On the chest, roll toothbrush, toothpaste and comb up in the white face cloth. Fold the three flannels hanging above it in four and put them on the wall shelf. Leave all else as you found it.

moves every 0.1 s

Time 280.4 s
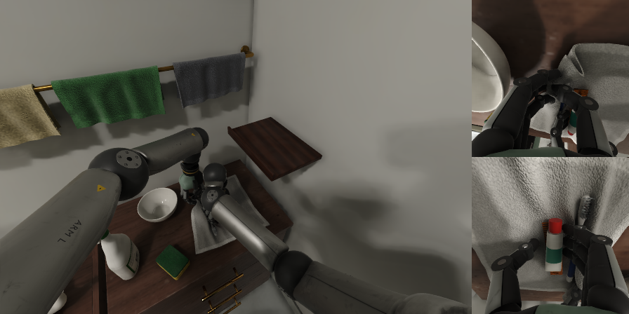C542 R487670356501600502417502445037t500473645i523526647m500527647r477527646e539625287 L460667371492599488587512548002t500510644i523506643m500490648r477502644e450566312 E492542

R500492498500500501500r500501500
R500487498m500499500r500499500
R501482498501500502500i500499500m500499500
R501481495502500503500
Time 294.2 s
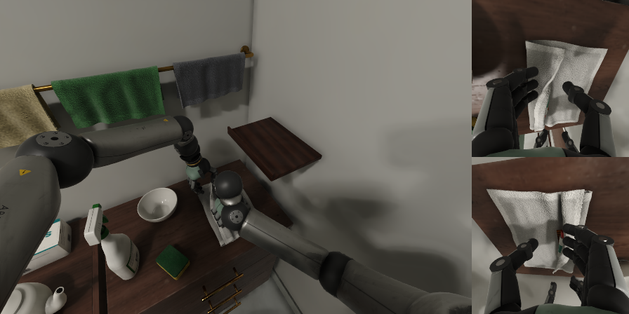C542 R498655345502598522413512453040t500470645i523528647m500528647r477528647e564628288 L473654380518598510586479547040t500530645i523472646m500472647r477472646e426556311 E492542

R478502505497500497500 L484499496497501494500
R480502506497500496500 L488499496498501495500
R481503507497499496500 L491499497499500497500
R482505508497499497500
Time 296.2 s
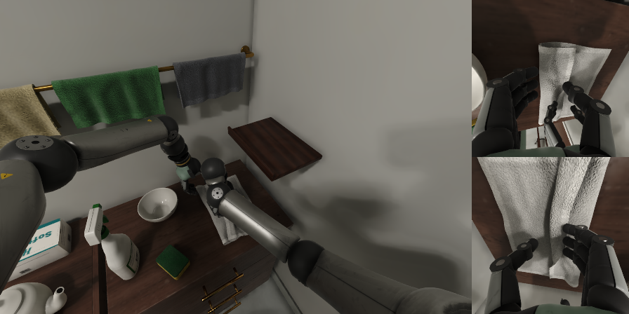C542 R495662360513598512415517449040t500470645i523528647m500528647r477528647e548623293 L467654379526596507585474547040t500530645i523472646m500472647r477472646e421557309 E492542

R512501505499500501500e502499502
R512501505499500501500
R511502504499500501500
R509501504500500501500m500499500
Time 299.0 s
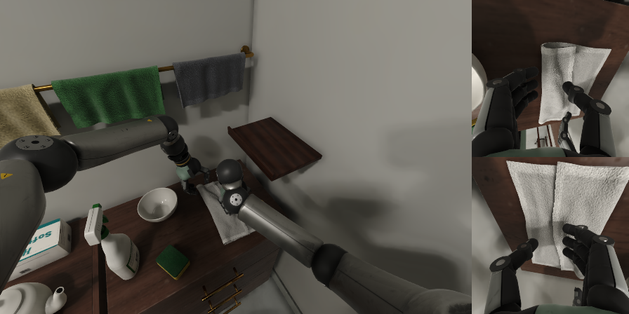C542 R505656358509597524416521450040t500470645i523528647m500528647r477528647e563626291 L467654379526596507585474547040t500530645i523472646m500472647r477472646e420557309 E492542

hold
hold
hold
hold
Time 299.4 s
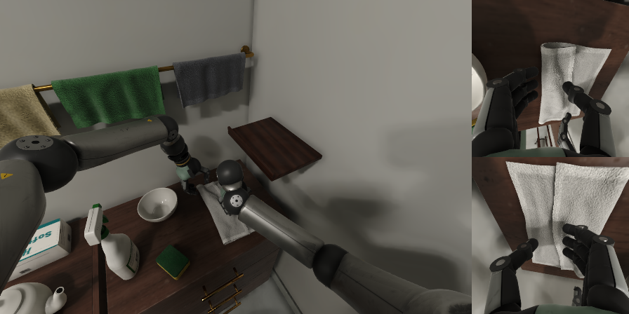C542 R505656358509597524416521450040t500470645i523528647m500528647r477528647e563626291 L467654379526596507585474547040t500530645i523472646m500472647r477472646e421557309 E492542

R500499498
hold
hold
hold
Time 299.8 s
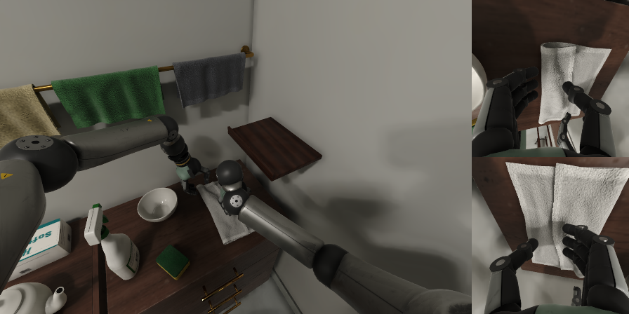C542 R505656358509597524416521450040t500470645i523528647m500528647r477528647e563626291 L467654379526596507585474547040t500530645i523472646m500472647r477472646e421557309 E492542

hold
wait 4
R502500503499500499500t500498500i500502500m500502500r500502500
R503500508498501499500t500494500i500506500m500506500r500506500
R505502512498502499500t500491500i500509500m500509500r500509500
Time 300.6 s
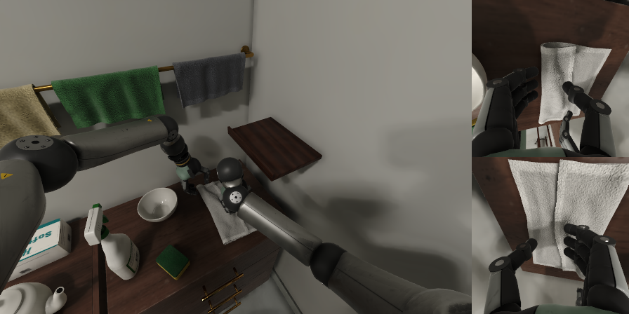C542 R505656360511597522416520450046t500467645i523532647m500531647r477531647e562625292 L467654379525596507585474547040t500530645i523472646m500472647r477472646e420557309 E492542

R506504515497503498500t500492500i500508500m500508500r500508500
R506507516497503498500
R505510515498502499500
R503513512t500498500
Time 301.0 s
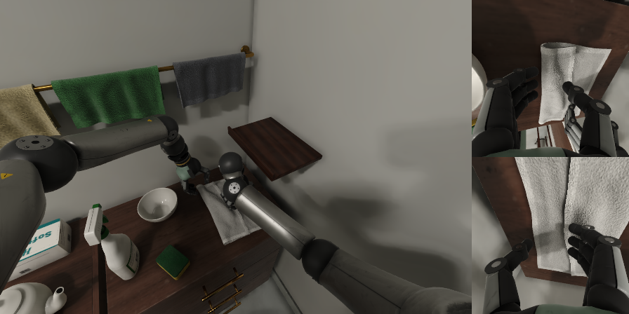C542 R508661367514597518414520453058t500461645i523538647m500537647r477538647e557624293 L467654379526596507585474547040t500530645i523472646m500472647r477472646e421557309 E492542

R501514510
R501512505
R500509502
hold
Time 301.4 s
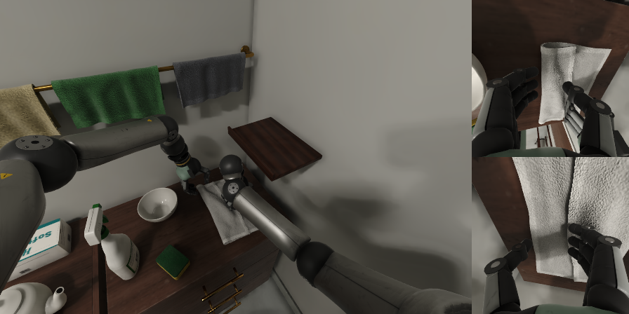C542 R508666370514597518414520453059t500461645i523538646m500538647r477538647e554624292 L467654379526596507585474547040t500530645i523472646m500472647r477472646e421557309 E492542

R501500500
hold
hold
hold
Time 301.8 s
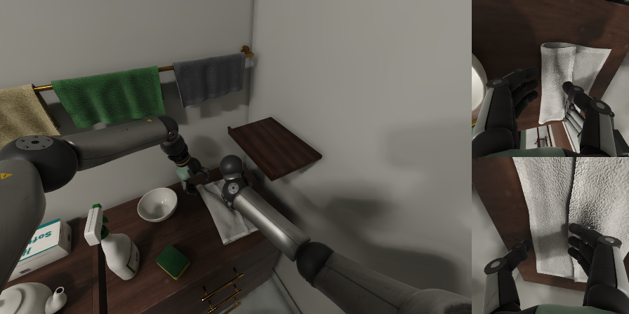C542 R508666370513597518414521453059t500461645i523538646m500538647r477538647e553625292 L467654379526596507585474547040t500530645i523472646m500472647r477472646e420557309 E492542

hold
hold
hold
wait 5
R500501499
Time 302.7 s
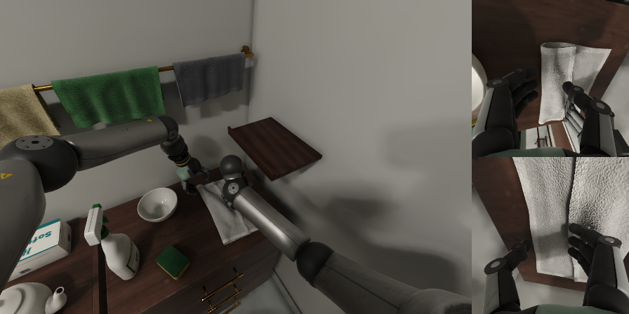C542 R508666370513597518414521453059t500461645i523538646m500538647r477538647e554625292 L467654379526596507585474547040t500530645i523472646m500472647r477472646e421557309 E492542

R500503499
R500503499
hold
hold
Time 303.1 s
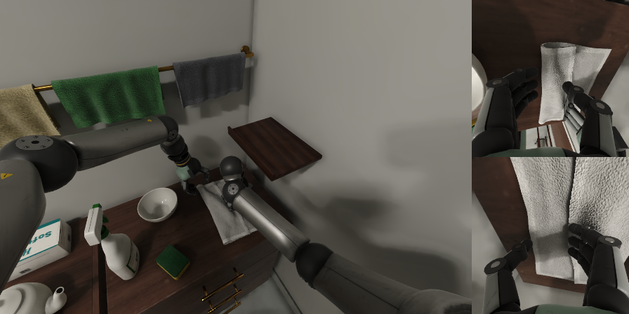C542 R508667370513597518414521453059t500461645i523538646m500538647r477538647e553625292 L467654379526596507585474547040t500530645i523472646m500472647r477472646e421557309 E492542

hold
hold
hold
hold
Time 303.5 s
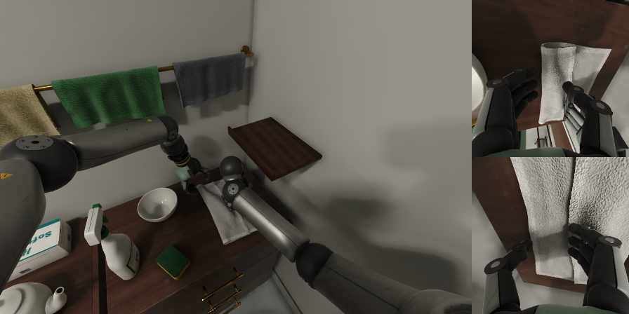C542 R508667370513597518414521453059t500461645i523538646m500538647r477538647e553625292 L467654379526596507585474547040t500530645i523472646m500472647r477472646e421557309 E492542

hold
R501501499
R501503499
hold
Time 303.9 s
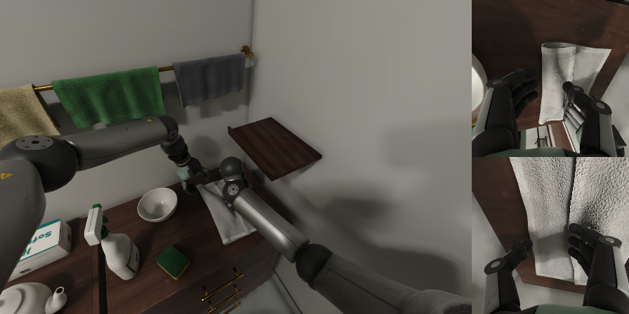C542 R508668370513597518414520453059t500461645i523538646m500538647r477538647e553625291 L467654379526596507585474547040t500530645i523472646m500472647r477472646e421557309 E492542

R500501499
hold
hold
hold
R499500498
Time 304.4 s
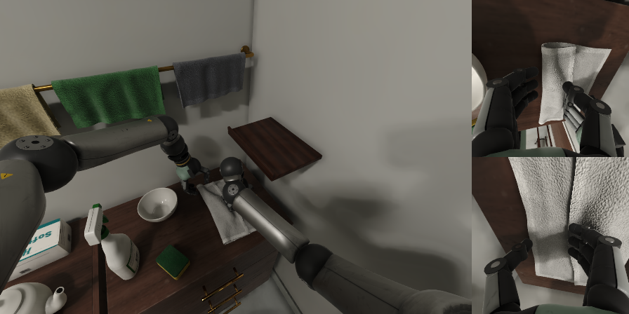C542 R508668370513597518414520453059t500461645i523538646m500538647r477538647e553625291 L467654379526596507585474547040t500530645i523472646m500472647r477472646e421557309 E492542

R497501496
R494502495499500500500m500501500
R491502494499500501500i500502501
R490502493499500502500i500503501
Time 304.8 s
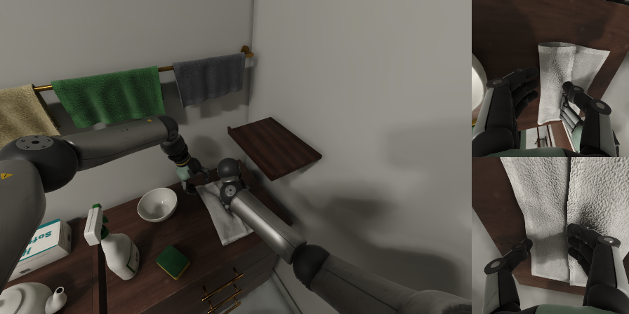C542 R505669368512598517414519452059t500461645i523535646m500537647r477538647e551625291 L467654379525596507585474547040t500530645i523472646m500472647r477472646e420557309 E492542

R490502493498500503500i500504501
R490502493497500503500i500505501m500502500
R491502494497501503500
R493501495498501503500i500506501
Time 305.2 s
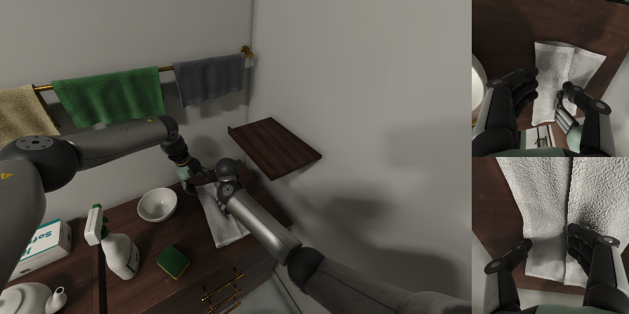C542 R501669366507599512413512452059t500461645i523536647m500537646r477538647e547626289 L467654379526596507585474547040t500530645i523472646m500472647r477472646e421557309 E492542

R495501496499500503500i500506500m500502500
R498501497m500502500
R500500498500500500500
hold
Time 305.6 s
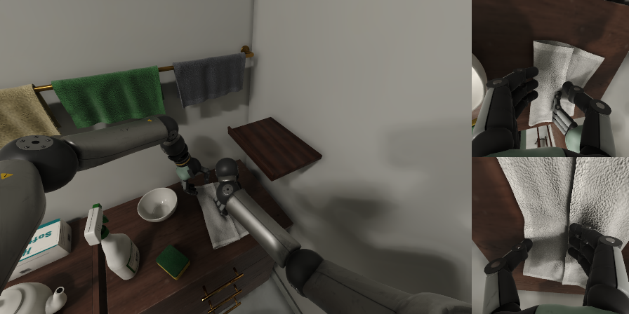C542 R499669366505599511413510452060t500461645i523539646m500538646r477538647e546626288 L467654379526596507585474547040t500530645i523472646m500472647r477472646e421557309 E492542

hold
hold
hold
hold
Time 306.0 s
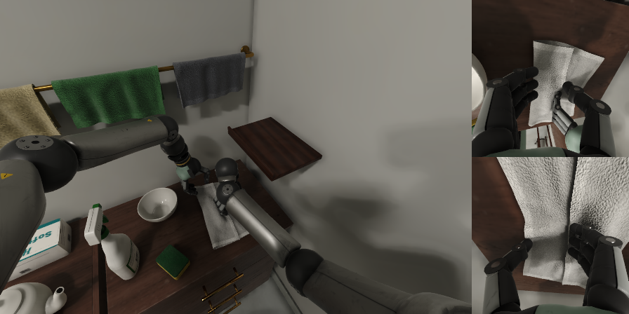C542 R499669365505599511413510452060t500461645i523539646m500538646r477538647e546626288 L467654379526596507585474547040t500530645i523472646m500472647r477472646e421557309 E492542

hold
Ri500502501
hold
Ri500501501 L501499499t500502500i500497500m500498500r500498500
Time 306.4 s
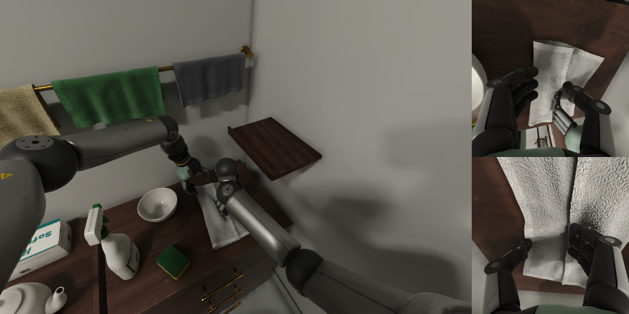C542 R499669365505599511413510452060t500461645i523539647m500539646r477538647e546626288 L467654379526596507585474547040t500530645i523472646m500472647r477472646e421557309 E492542

L504499501501500500500t500506500i500494500m500494500r500494500
Ri500501500m500500501 L507499504502500501500t500508500i500492500m500492500r500492500
L511499508503499501500m500494500r500494500
L515500510504499502500
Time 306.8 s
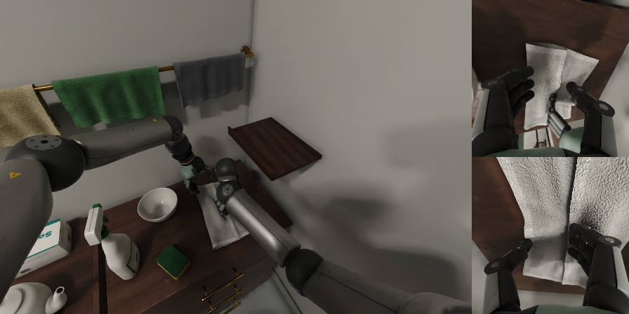C542 R499669365505599511413510452060t500461645i523539647m500538647r477538647e546626289 L471654382524596510585474547054t500536645i523465646m500465647r477465646e423557310 E492542

L516501511505499502500
L517502511506498502500
Ri500501500 L516503511505498502500
Rm500500499 L516504511505499502500
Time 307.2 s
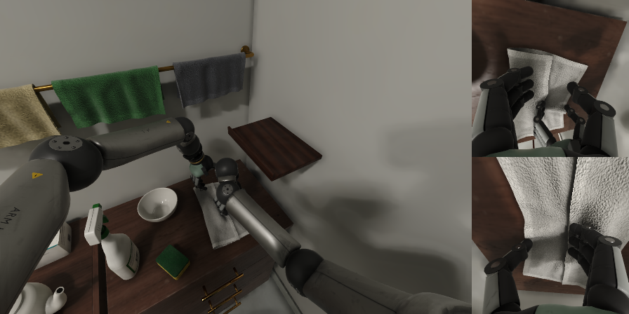C542 R499669365505599511413510452060t500461645i523539647m500538647r477538647e546626289 L478656388521596518584473546055t500537645i523464646m500464647r477464646e430559312 E492542

L516506511505499502500
L516508510504499502500
Ri500501500 L514510508503499501500
Ri500501500 L512512507503499501500
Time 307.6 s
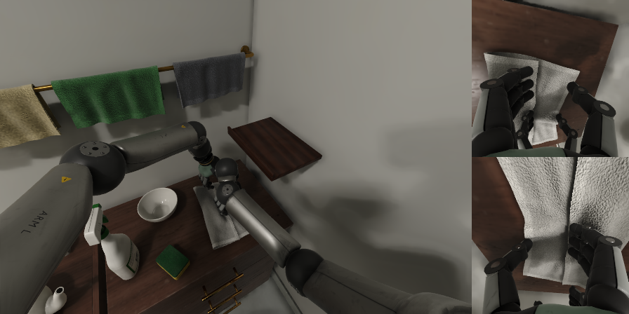C542 R499669365505599511413510452060t500461645i523539647m500538646r477538647e546626288 L484660393519596523584473546055t500538645i523464646m500464647r477464646e439563312 E492542

Ri500499500 L508515504
L505515502
L502513499
L500509499
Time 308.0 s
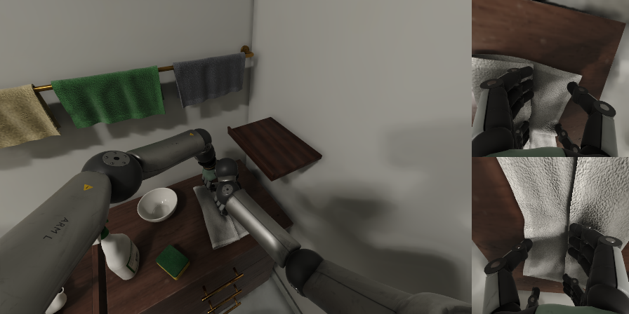C542 R499669365505599511413510452060t500461645i523539646m500538646r477538647e546626288 L486667394518595524584473546055t500538645i523464646m500464647r477464646e446568312 E492542

L500506498
L500504498
Rm500500501
hold
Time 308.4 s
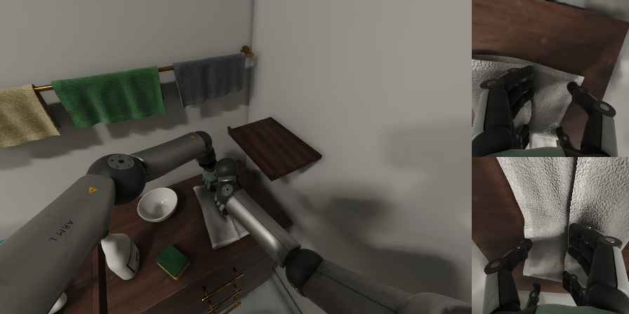C542 R499669366505599511413510452060t500461645i523538646m500538647r477538647e546626289 L486668394518595524584473546055t500538645i523464646m500464647r477464646e447569312 E492542

hold
hold
L499501498
L498501497
R499501499 L496501496r500499501
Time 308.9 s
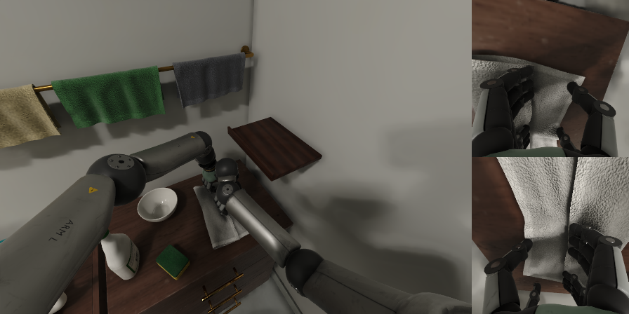C542 R499669366505599511413510452060t500461645i523539646m500538647r477538647e546626289 L486668394518595524584473546055t500538645i523464646m500465646r477465646e447569312 E492542

R497501498500500500500m500500499 L493501495499500501500r500498501
R496500497 L489501494499500502500m500499500r500497501
R495500496500500501500i500500501 L487501493499500503500r500495501
R493500495i500501501 L485501492498500503500
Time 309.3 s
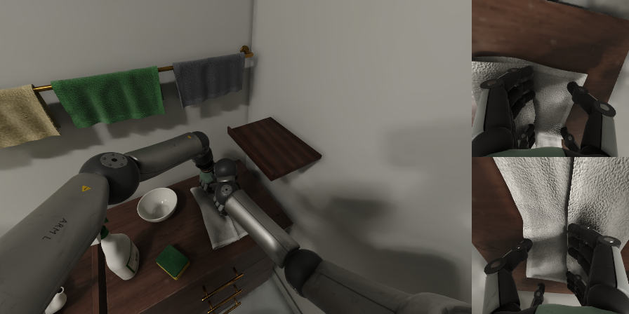C542 R498669365504599511413509452059t500461645i523536646m500537646r477538647e545626288 L482669392515596522585476547055t500538645i523464646m500465646r477467646e444568312 E492542

R491500494500500502500 L485502491498500502500r500494501
R491500494i500503501e492498499 L485502491498500502500m500498500
R492501494500500501500i500503500m500502501e493498500 L485501492498500503500r500494501
R493501495500500501500i500504500 L485502492498500503500r500493501
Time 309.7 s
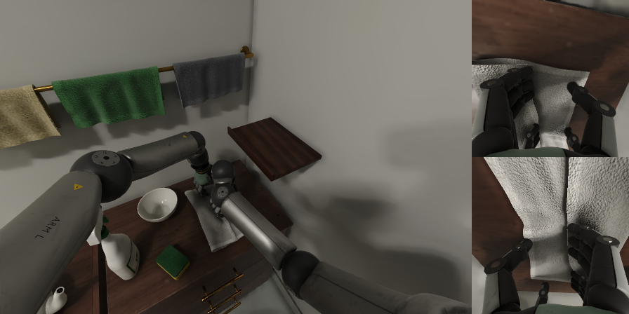C542 R494670363502599510412507452059t500461645i523536647m500538646r477538647e543626287 L476669389512597519586480547056t500538645i523464646m500464646r477466647e441567312 E492542

R494501495500500501500 L485502492498500503500
R495500496500500501500i500504500 L487501493
R496500497i500504500 L491501495499500501500m500499501r500493501
Lr500492501
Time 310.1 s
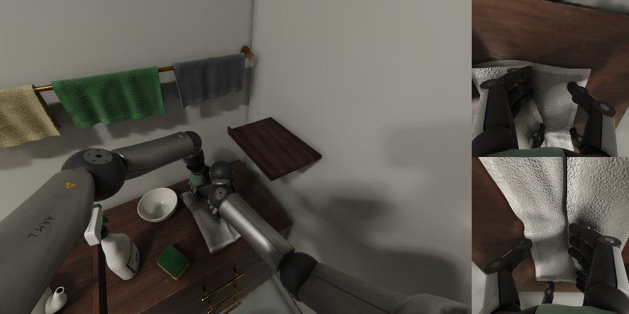C542 R492669362500599510412505452060t500461645i523538646m500539647r477538647e542626287 L471669387509598517586484548056t500538645i523464646m500464646r477465647e438566312 E492542

L498501498
hold
Lr500493500
hold
Rm500500499
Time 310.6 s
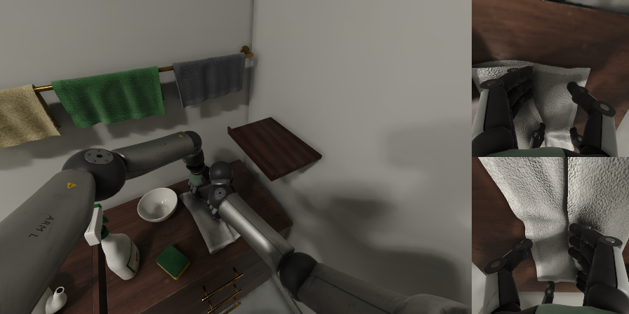C542 R492670362500599510412505452060t500461645i523539646m500539647r477538647e542626287 L471669387509598516586485548056t500538645i523464646m500464647r477464646e438566312 E492542

hold
R500499498t500502500i500500501m500498500r500498500 L498499498t500498500i500501500m500502499r500498500
R500491499t500505500i500495500m500495500r500495500 L499491498t500495500i500505500m500505499r500504500
R501483499t500509500i500491500m500492500r500491500 L501484499m500505500
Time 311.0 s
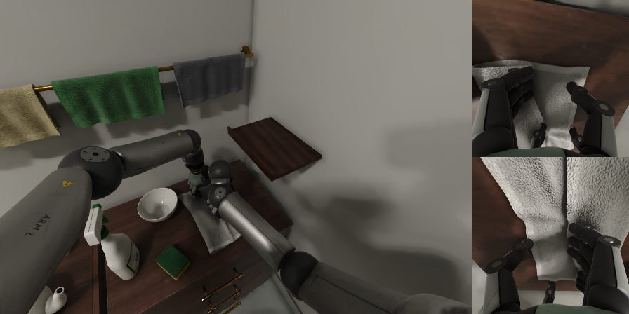C542 R492667361501600510412505452055t500463645i523536647m500536646r477535647e543626287 L471667387508598516586485548051t500535645i523466646m500466646r477465646e438565312 E492542

R503485497500499500500t500505500i500489500m500490500r500495500 L505486498t500495500i500505500m500505500r500505500
R506492495500498500500t500505500i500495500m500495500r500495500 L507493496500500501500t500495500i500505500m500505500r500505500
R509495491500497500500t500505500i500496500m500496500r500496500 L510496495500500502500t500495500i500505500m500505500r500505500
R512495489500496500500t500507499 L513497494500500503500m500503500r500505500
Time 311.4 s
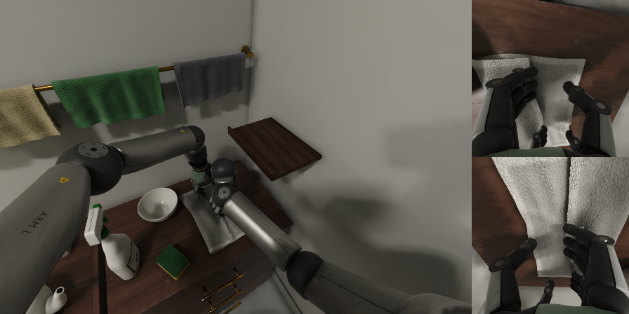C542 R494664359500599510414505450043t500468645i523529647m500529646r477530647e547627287 L474664386507598516587486548042t500531645i523471646m500471647r477470646e438563312 E492542

R514496488499495500500t500501500m500499500r500499500 L515497493500500504500t500497499i500501500r500501500
R514497487499494501500t500502500i500498500m500499500r500499500 L516498492499500504500t500492498i500503499m500504499r500503499
R514498487499494501500t500500501i500499500r500499500 L516500493499500504500t500499500i500500501m500501500r500500501
R514500487498493501500t500501500 L516502494498500504500r500501500
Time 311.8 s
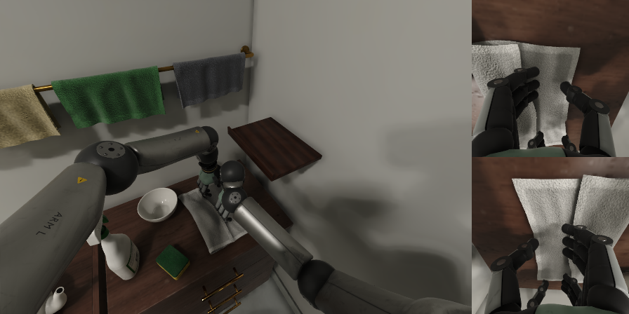C542 R501663353498600508419504441039t500471645i523527647m500528646r477528647e553630284 L481664383501599515587492548034t500526644i523473647m500474646r477472647e446562312 E492542

R513504490498494501500e507505493 L513505495498500503500t500503501i500499501m500499501
R511508492498495501500 L511508496499500503500r500501500
R508509495499496501500 L507507497499500503500
R504507497499497501500t500499500 L504505497
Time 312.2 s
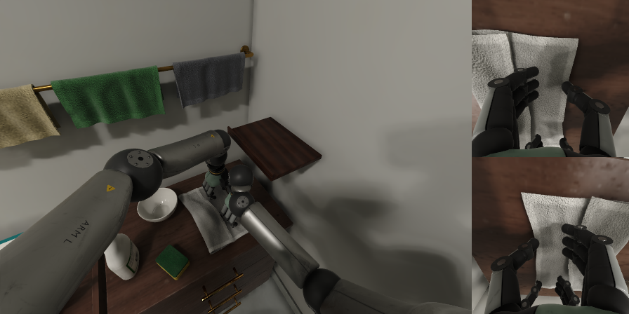C542 R505666351495600506424500435038t500472645i523527647m500527646r477527647e555632279 L485668382497599512588497548037t500528645i523473647m500473647r477473647e457566311 E492542

R502504497 L502502497
L499500498500500500500
hold
hold
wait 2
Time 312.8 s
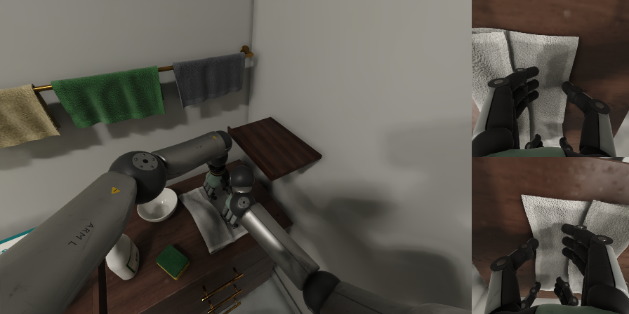C542 R505667350495600505424500435039t500471645i523527647m500527646r477527647e555633278 L486668382497599512588497548037t500528645i523473647m500473647r477473647e458567311 E492542

L499498497
hold
hold
hold
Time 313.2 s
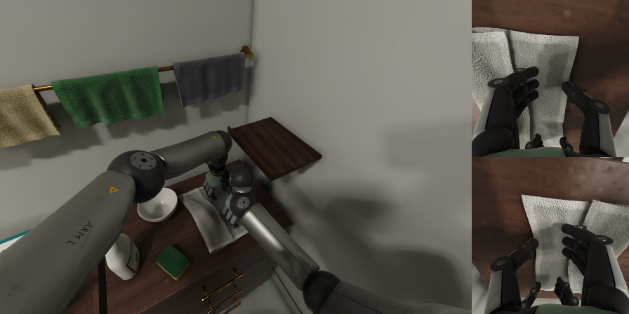C542 R505667350495600505424500435039t500471645i523527647m500527646r477527647e555633278 L486668382497599512588497548037t500528645i523473647m500473647r477473647e458567311 E492542

R500500499501500501500 L500500498
R501502499 L501501497499500501500
R501504498 L502504496
R501505498500500501500 L502505496
